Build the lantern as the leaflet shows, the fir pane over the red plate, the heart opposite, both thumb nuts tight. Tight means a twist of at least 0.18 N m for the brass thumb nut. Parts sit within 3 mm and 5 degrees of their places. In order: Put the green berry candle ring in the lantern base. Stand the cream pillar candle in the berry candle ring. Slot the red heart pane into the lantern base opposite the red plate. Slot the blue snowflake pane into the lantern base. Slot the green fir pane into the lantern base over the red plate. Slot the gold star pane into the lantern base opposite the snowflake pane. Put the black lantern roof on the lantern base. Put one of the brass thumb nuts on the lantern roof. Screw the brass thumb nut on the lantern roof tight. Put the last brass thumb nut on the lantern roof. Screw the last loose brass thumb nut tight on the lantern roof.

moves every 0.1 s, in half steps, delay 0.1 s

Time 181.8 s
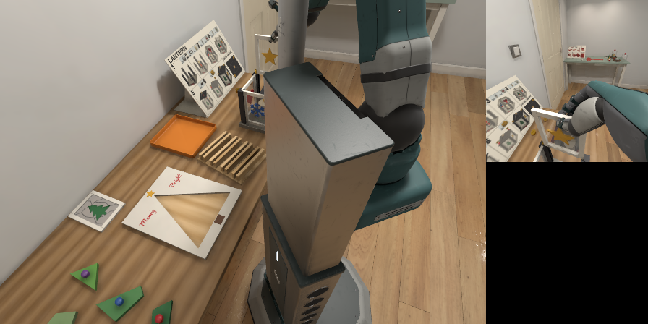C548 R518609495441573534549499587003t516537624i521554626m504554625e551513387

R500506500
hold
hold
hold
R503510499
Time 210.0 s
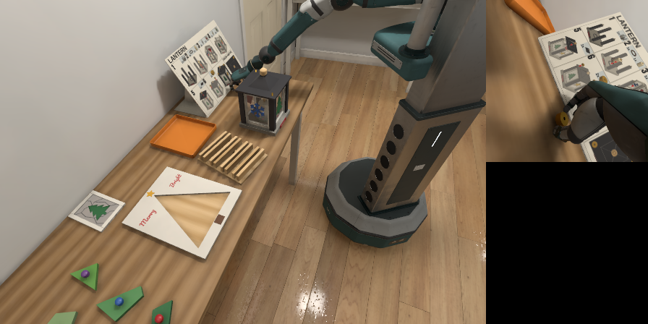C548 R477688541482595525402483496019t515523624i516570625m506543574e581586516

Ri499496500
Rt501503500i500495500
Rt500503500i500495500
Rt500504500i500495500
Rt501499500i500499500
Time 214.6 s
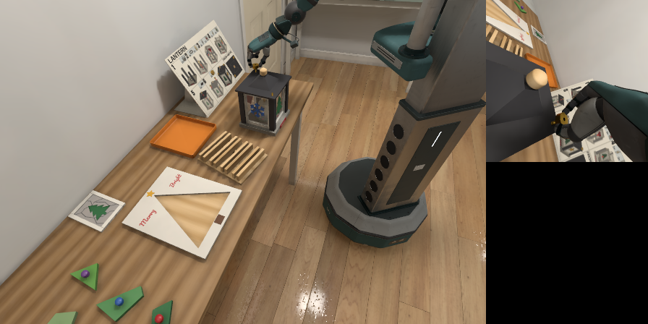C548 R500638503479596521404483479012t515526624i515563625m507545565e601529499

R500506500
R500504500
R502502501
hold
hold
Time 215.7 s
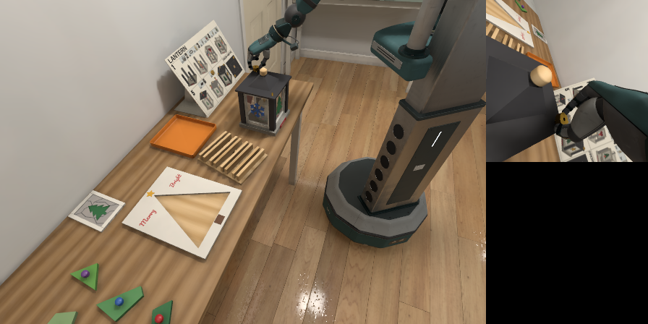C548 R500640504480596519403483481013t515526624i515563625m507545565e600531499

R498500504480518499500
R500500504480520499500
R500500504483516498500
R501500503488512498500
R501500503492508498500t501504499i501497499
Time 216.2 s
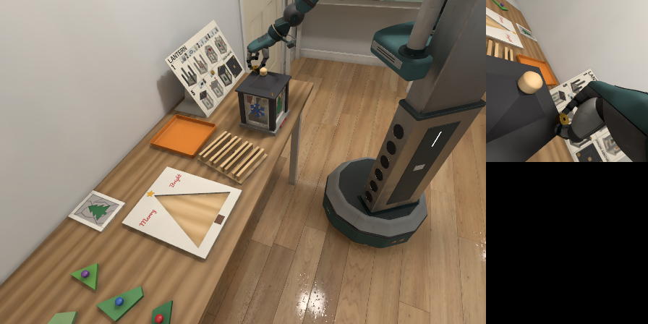C548 R500640504483598508401483497013t514526624i515563625m507545565e600531500

Rt500501500i500499500
Rt500499500i500501500
Rt500497500i499503500
Ri500502500
hold
R500500500t501501500i500503500m500500502
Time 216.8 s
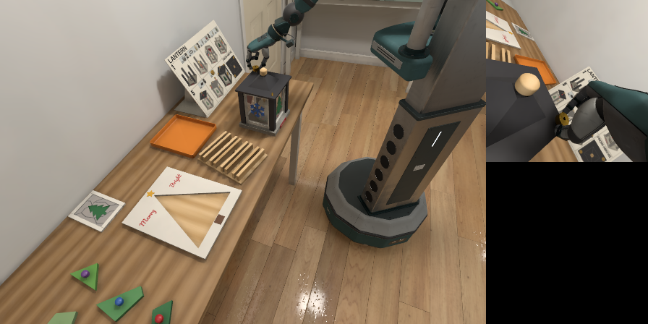C548 R500640504484598507401484499017t514524624i515566626m507545566e600531500

Rm500499505
Rm500500504
Rm500501503
Rt501500501m500500502
Rm500500502
R500500496496504491500
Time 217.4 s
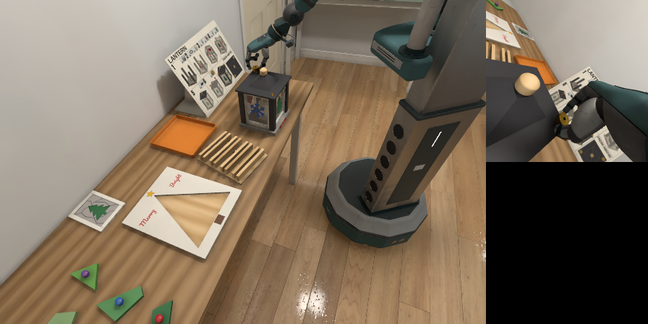C548 R500640504484598507401484499017t515524624i515569626m507544571e600531500

R498500490491506482500m500500502
R497500489490508479500
R498500490490508479500
R514500491m499500501
R526498493
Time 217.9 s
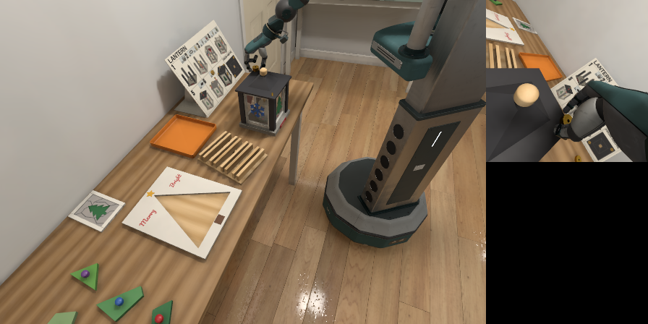C548 R501641501499600500400499505017t515525625i515569626m507544573e599532500

R517498502500502500500m500499501
R501500512
R495502518
R498500521500504500500
R504500522i499497499
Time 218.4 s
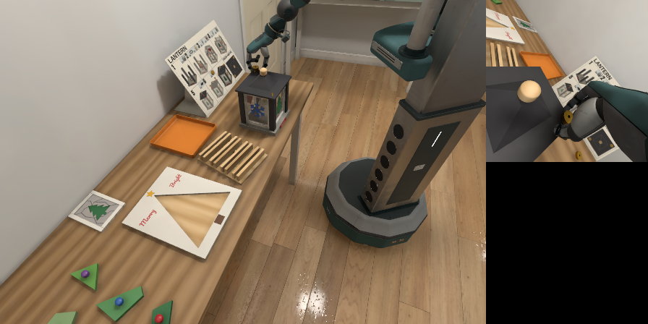C548 R503640503499600500400499507018t515525625i516572626m507543574e599531500

R509500522500504500500
R511500522i499494499
R509500518500504500500i500492499
R479500514i501491499
R452502509i501491499
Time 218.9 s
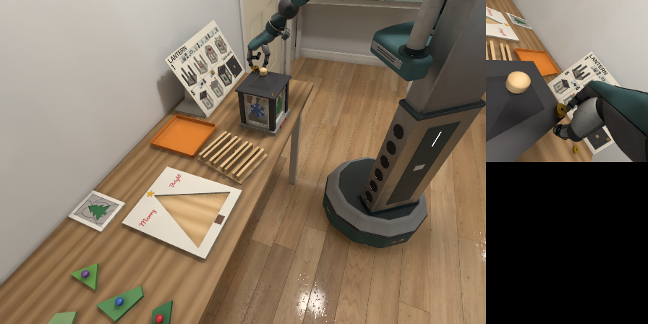C548 R502640507499600500400499510016t515525625i515568625m507543574e599532502

R464502500501498498500i501497500
R492500489i500502500
R505498482499498502500t502503499i500504500
R504498479499498502500t504504499
R498498481500496500500
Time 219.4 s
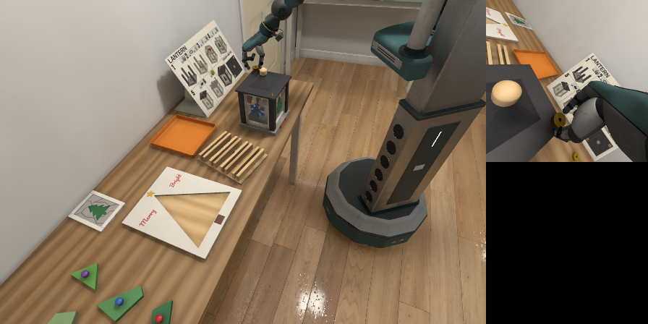C548 R498641505500600500400500508020t512521625i515568625m507543574e597534501

R494498481t506506499
R491498482499498502500t506508499
R493498483499498502500
R520500488t503510499
R547500495
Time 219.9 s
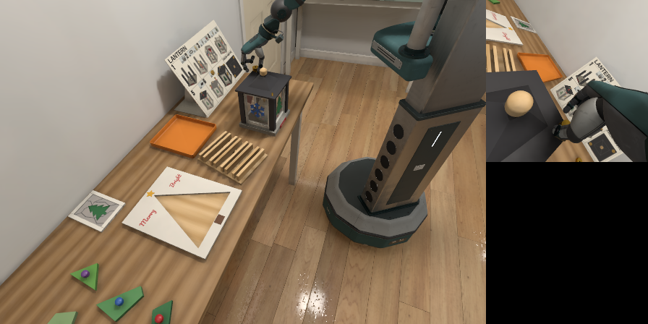C548 R499641501500600500400500506015t518526624i515569625m507543574e597534500

R538498504t499502500
R510498512t498497500
R495502518501502498500t497496501
R498500521500504500500i499497500
R504500522500504500500i499496500
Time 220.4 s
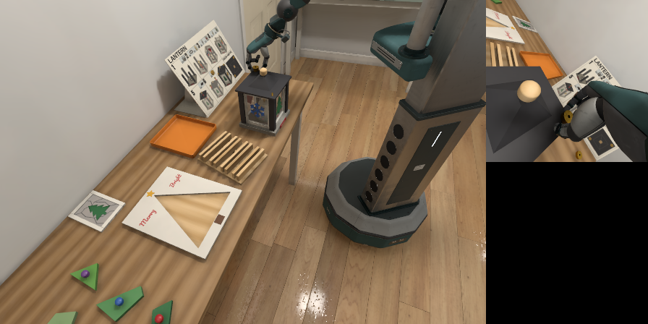C548 R503641503500600500400500507017t516525624i516572626m507543574e599531500

R507500522500504500500
R510502519i500493499
R509500518500504500500i500492499
R482500513i501491499
R453500507
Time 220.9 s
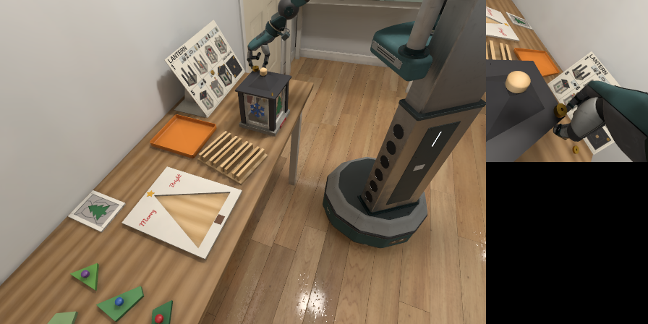C548 R502640508499600500400499510016t515525625i515568626m507543574e599532502

R463502497501498498500i501497499
R492500489i500502500
R504498484499498502500i500504500
R503500481499498502500t504504499
R498500481500496500500t505504499
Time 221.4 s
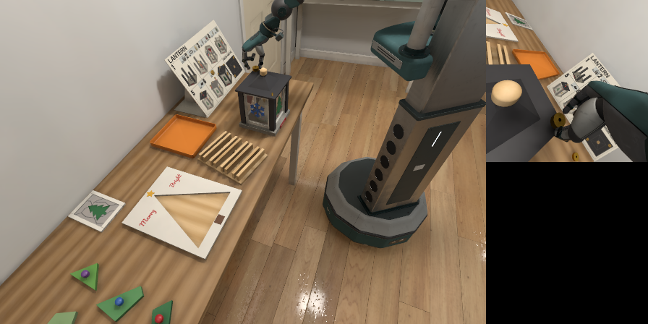C548 R498641505500600500400500508019t511521625i516568625m507543574e597534501

R494500481t506506499
R490498481500498500500t507507499
R493498483499498502500t506509498
R522500489t504510498
R548500493t502509498
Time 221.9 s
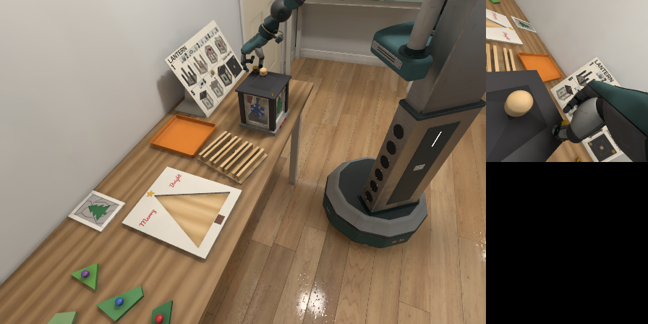C548 R499641501500600500400500505015t518526623i516569625m507543574e597534500

R538498504500500500500t499502500
R510498512t497497501
R495502518501502498500
R498500521500504500500i499497500
R503500524500504500500t499498501
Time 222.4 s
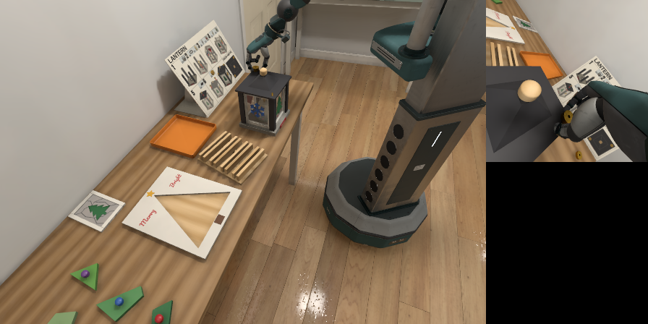C548 R503641503499600500400499506017t516526624i516572626m507543574e599531500

R507500522500504500500i499495500
R510502519498504499500t499499500i499493499
R509502518i499492499
R481500515500502500500i500491499
R453500507i501492498
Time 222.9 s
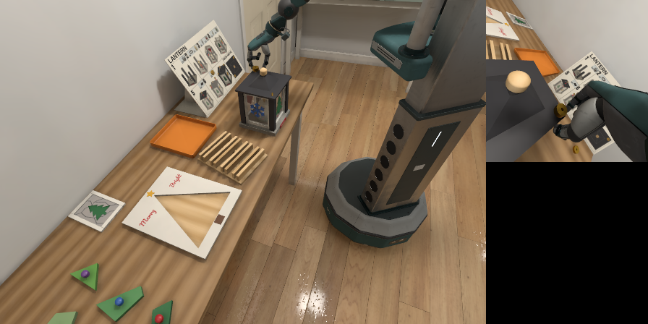C548 R502641508499600500400499509016t515525624i514568626m507543574e599532502

R463502497i501498499
R490502488500498500500i500502500
R505498482500496500500t503504500i500504501
R505500482
R498500481500498500500t506505500
